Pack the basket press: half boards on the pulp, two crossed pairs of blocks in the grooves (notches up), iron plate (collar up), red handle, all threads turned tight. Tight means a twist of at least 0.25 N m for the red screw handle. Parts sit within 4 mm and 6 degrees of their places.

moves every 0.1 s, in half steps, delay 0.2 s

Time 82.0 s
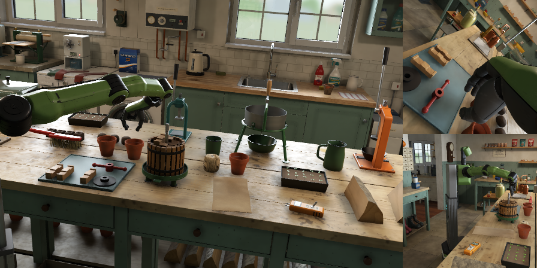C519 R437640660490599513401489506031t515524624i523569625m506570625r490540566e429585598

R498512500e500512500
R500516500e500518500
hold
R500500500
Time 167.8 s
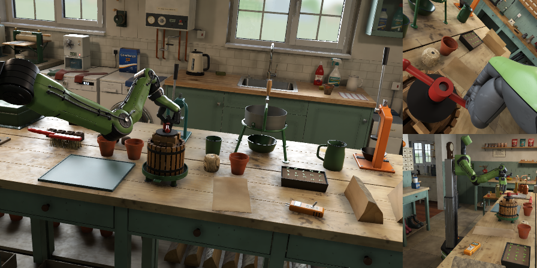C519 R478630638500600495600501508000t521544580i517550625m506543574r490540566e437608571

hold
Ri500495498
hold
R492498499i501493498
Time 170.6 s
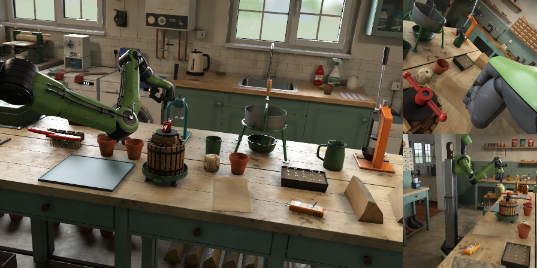C519 R473606632518598502596482521000t521544580i518546624m506543574r490540566e442605566

hold
hold
hold
Rt499500507i499509502m500500504r500500501
Rt498492529i498528505m499504521r500498513
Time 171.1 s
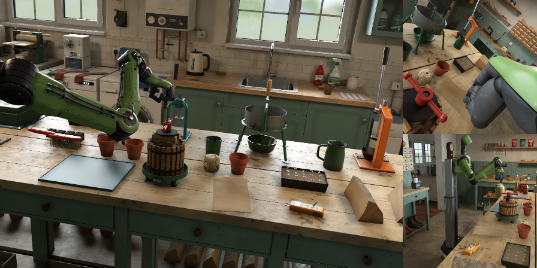C519 R473606633519598502596481522000t521544580i518547624m506543574r490540566e442606565

Rt495468543i500545503m498526543r498510539
Rt495449534i503547499m499552545r497547553
Rt497455515i502528497m499552528r496564540
Rt499472500i502511498r499556515
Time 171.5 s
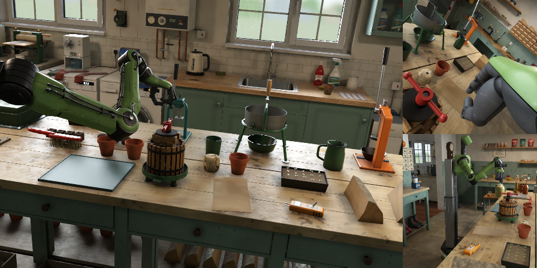C519 R473606633518598502596481522026t518527618i517581629m505556608r489542594e442606565

Rt499488498i502508498m500517500r501522500
Rm500509499r501509498
hold
Ri501503499
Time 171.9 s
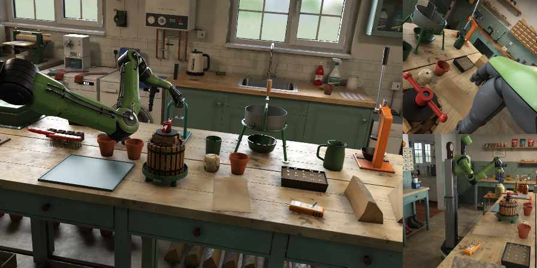C519 R473606633518598502596482522096t515489623i520602625m504602626r487602622e442606565

Rm500501500
Rr500501500
hold
hold
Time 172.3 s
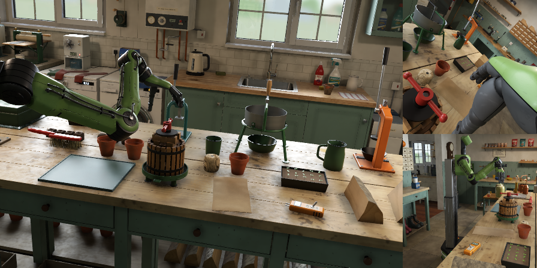C519 R473606633518598502596482522096t515488623i521604625m504606625r487606622e442606565

hold
hold
hold
hold
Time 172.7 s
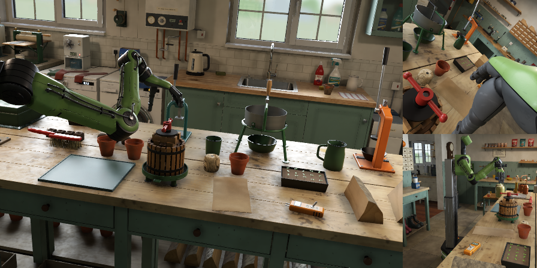C519 R473606633518598502596482522096t515488623i521604625m504606625r487607622e442606565

done
